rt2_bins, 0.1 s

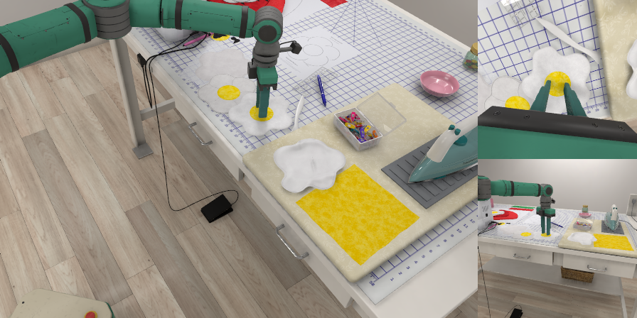R 517 -608 920, 0 0 -100, -95 -33 0, 34. Camera -443 -712 1763, 66 11 -74, 20 -98 2

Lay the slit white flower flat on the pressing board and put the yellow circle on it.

0 128 128 126 128 128 128 187
